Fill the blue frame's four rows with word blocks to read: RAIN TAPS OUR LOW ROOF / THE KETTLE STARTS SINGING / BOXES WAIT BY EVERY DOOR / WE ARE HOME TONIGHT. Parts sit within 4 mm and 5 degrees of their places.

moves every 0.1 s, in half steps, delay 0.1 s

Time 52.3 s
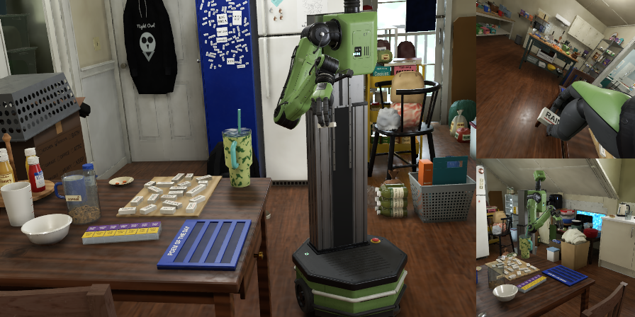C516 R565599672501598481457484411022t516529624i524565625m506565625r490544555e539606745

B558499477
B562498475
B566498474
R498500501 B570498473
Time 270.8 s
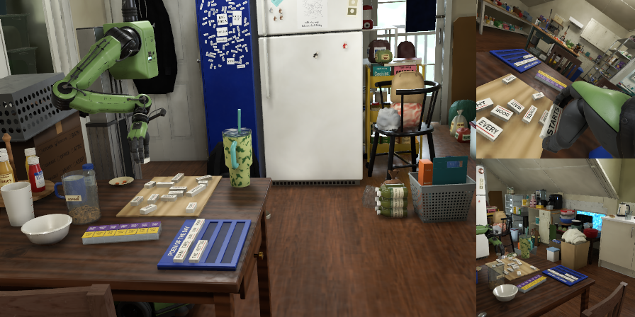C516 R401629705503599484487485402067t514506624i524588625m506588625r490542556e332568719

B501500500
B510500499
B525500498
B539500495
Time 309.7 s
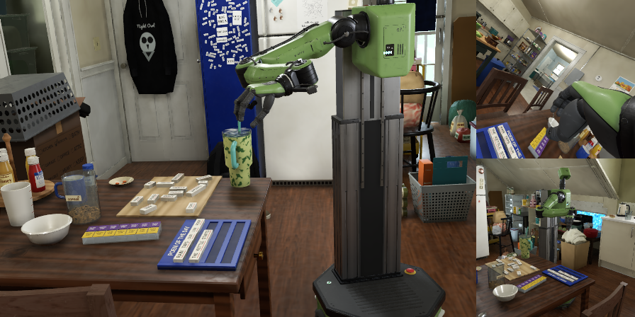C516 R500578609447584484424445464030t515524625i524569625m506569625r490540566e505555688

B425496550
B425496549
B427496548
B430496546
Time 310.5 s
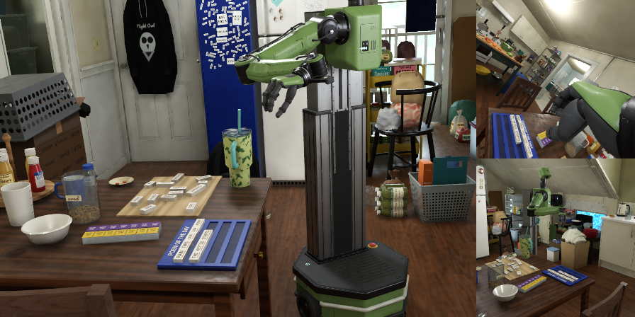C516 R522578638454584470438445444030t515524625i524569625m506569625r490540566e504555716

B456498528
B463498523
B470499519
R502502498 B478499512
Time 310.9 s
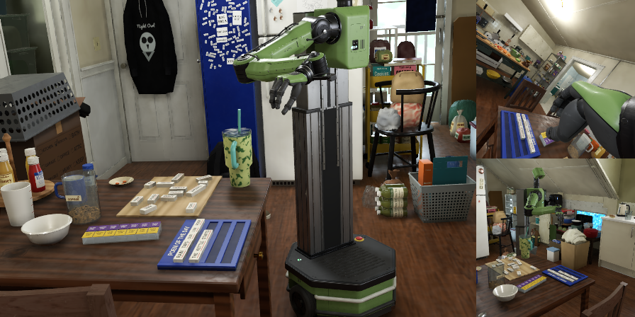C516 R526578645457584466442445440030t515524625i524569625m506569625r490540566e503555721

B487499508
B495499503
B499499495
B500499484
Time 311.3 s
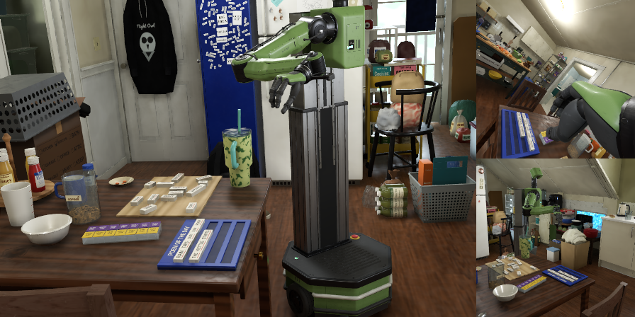C516 R525578649457584466442445439030t515524625i524569625m506569625r490540566e501555725

B499499471
R497498505 B498499458
B497499446
R498500502 B496499436
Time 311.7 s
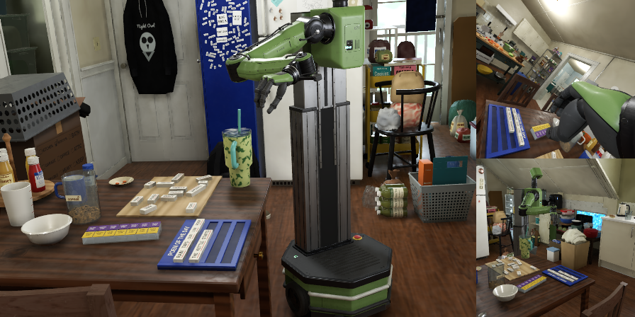C516 R511578656454583470437445445030t515524625i524569625m506569625r490540566e495555732

B495499428
R498500501500500500500 B495499423
B495499418
B495500416
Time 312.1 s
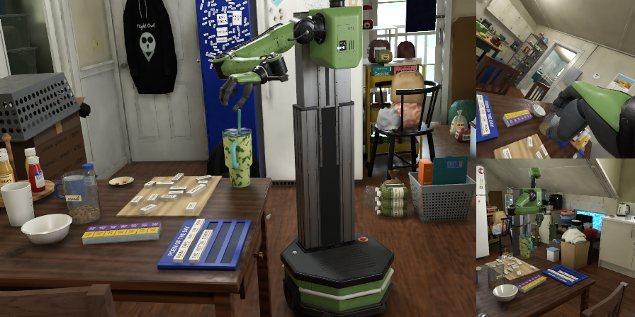C516 R482579678448583480427445459030t515524625i524569625m506569625r490540566e482555755

B495499416
B495499418
B495499423
B495499430
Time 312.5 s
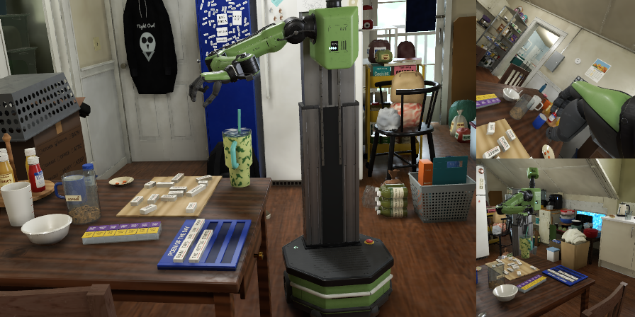C516 R455579709445583493420445477030t515524625i524569625m506569625r490540566e473555784

B496499438
B497499448
B497499460
R503500497 B497499473
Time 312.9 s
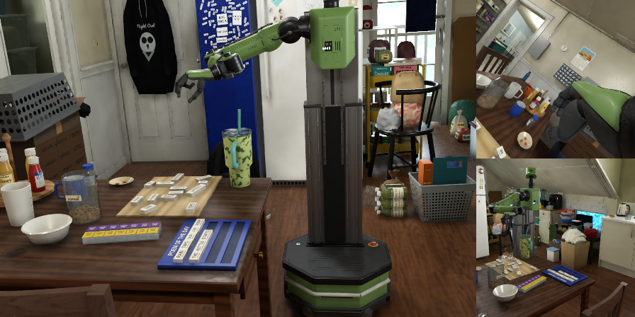C516 R439579737445583502417445491030t515524625i524569625m506569625r490540566e471555811

B498499486
R503498497
hold
hold
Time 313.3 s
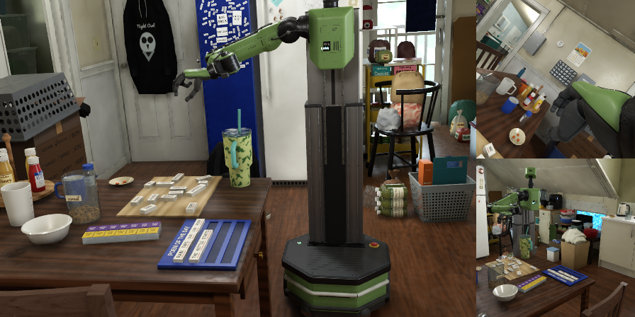C516 R438579741445584504416446493030t515524625i524569625m506569625r490540566e471555815

hold
hold
R497502500 B500500500
R483520499498506493500t500499500i500502500m500502500
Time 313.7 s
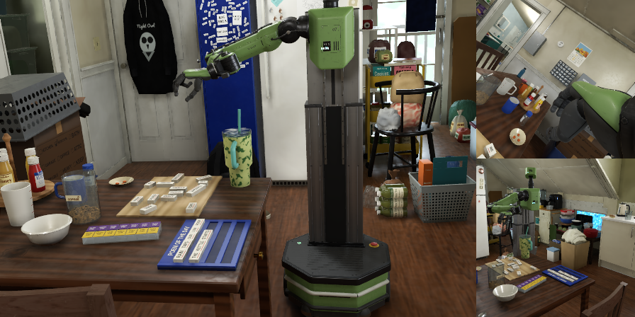C516 R438579741445584504416446493030t515524625i524569625m506569625r490540566e471555814

R466544500496514489500
R451572503494520482500
R445592504494522479500
R449606505494522476500
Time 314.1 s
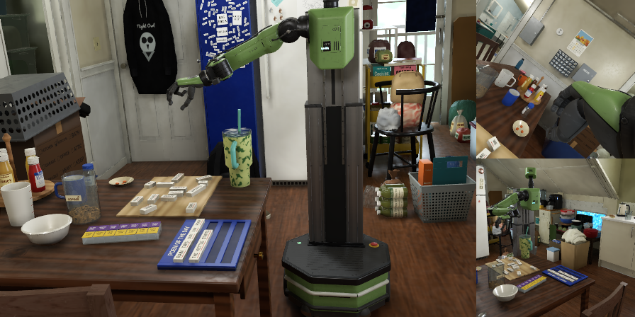C516 R431589741454589506411454504033t514523625i524571625m506571625r490540566e473562813

R461610504494520476500
R472612503494518476500
R482614503496516476500
R492616504496514476500
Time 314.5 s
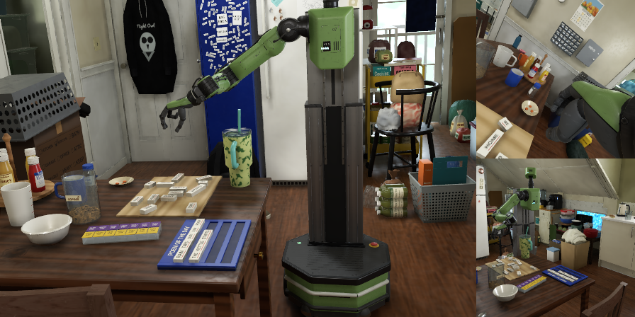C516 R423615742473596508406472519033t514523625i524571625m506571625r490540566e482577805

R499616502495510478500
R507616501495508481500
R510610501494506482500
R512594502496502486500
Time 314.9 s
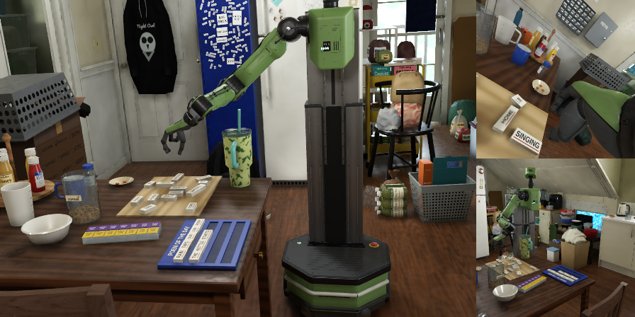C516 R425639742489599507404487526033t514523625i524571625m506571625r490540566e489585799

R509570502495500491500
R506538502
R503514500
R500500500500500500500
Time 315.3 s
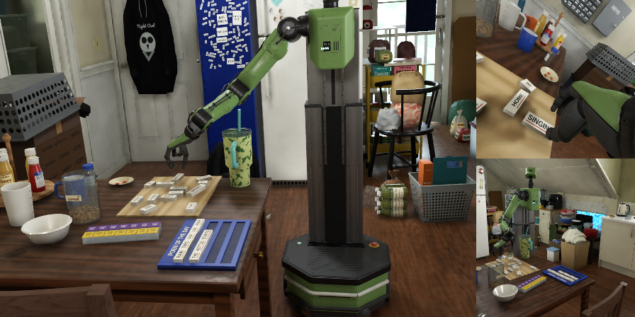C516 R426649743493600505404492526033t514523625i524571625m506571625r490540566e491588797

hold
R500502500
R496516492498498496500
R493532484497496495500
R494538485497496495500
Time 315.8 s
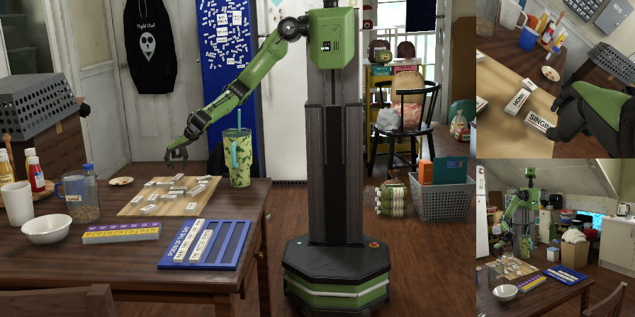C516 R426651742495600504404494526033t514523625i524571625m506571625r490540566e491588796

R499534494497498495500
R500524500
R500518503498500499500
R500514500498500499500
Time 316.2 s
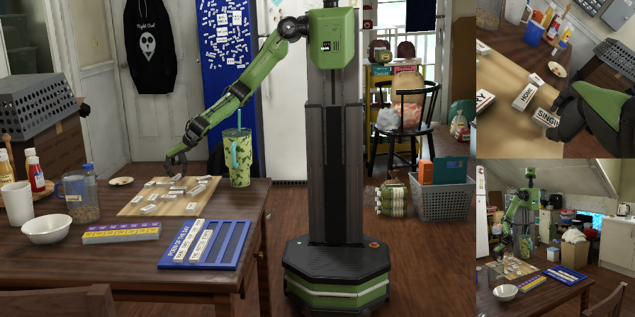C516 R425658740498600502403497524033t514523625i524571625m506571625r490540566e493589792

R500510500
hold
R500500500
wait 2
Rt501507500i500495500m500495500
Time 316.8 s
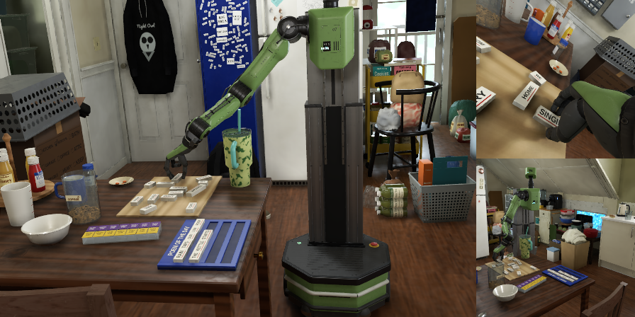C516 R425659740499600501403498524033t514523625i524571625m506571625r490540566e493589791

hold
Rt500507500i500495500m500495500
Rt500501500i500495500m500495500
Rt500504498i499498499m500498499
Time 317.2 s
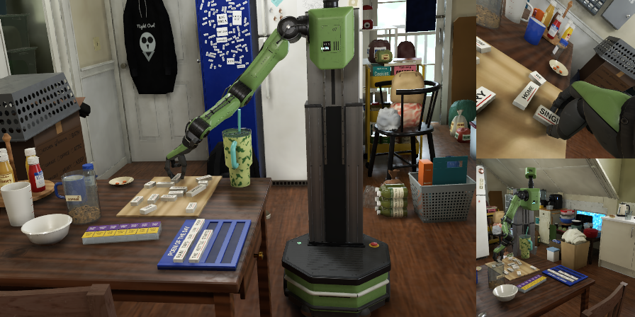C516 R425659740499600501403498524024t515528625i524566626m506566626r490540566e493589791

Rt501510497i499497499m500497498r500501498
Rt501516496i499496499m500496498r500500497
Ri499494498m499494498r500500497
R500498500t501513497i499493498r500500497
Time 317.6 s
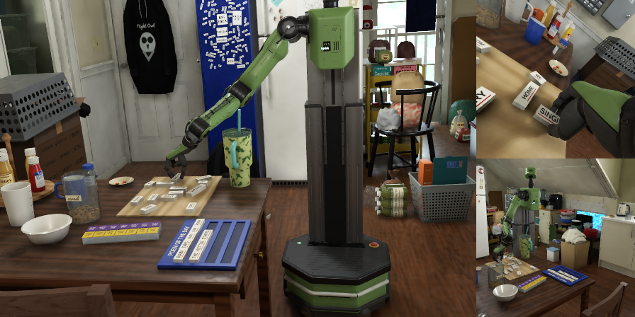C516 R425659740499600502403498524022t515530624i524566626m507566625r490540563e493589791

R501492498r500500497
R501484498500500503500r500500497
R501474498502500504500r500501497
R502462501503500505500
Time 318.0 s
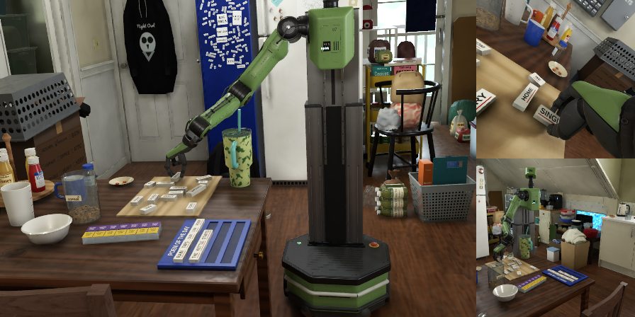C516 R425657740497600502403497524022t515530625i523566625m506566625r490540560e493589791

R502452501506500505500r500501498
R494436498506502505500
R481414489506506505500r500501498
R469396484506510505500
